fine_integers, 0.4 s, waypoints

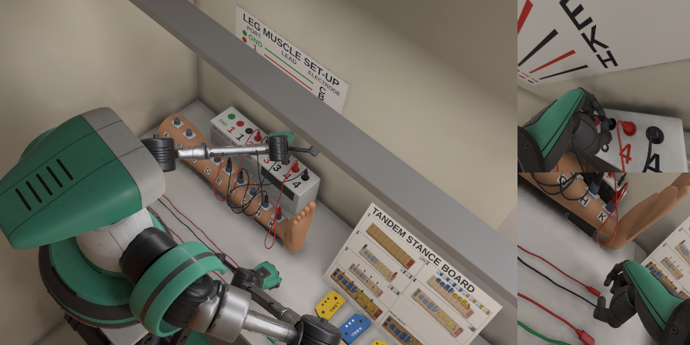R 316 -162 847, 0 1 -100, 100 2 0, 12, tips 18 28 107, 17 66 108, 6 43 74, -10 40 66, -21 40 59. L 634 55 972, 10 -2 -99, -78 -62 -7, 1, tips 18 -35 106, 18 -56 109, 7 -45 63, -11 -43 55, -22 -42 50. Base. Camera -258 -614 2420, 44 38 -81, 71 -70 6
31555,-16196,84715,-21929,-22413,-119,1176,1774,2801,10673,1728,6622,10821,616,4331,7379,-977,3996,6644,-2121,3956,5926,63391,5548,97229,-27970,13543,-1528,78,1757,-3451,10644,1845,-5585,10880,652,-4473,6252,-1051,-4287,5528,-2206,-4217,5026,0,0,0

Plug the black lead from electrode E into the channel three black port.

31680,-16189,84698,-21924,-22402,-100,1151,1770,2802,10673,1726,6598,10818,612,4379,7360,-982,3988,6635,-2098,3958,5938,63403,5578,98376,-27994,13538,-1424,0,2062,-5744,9195,2342,-3449,9234,650,-4471,6263,-1065,-4281,5509,-2231,-4213,5014,3,6,0
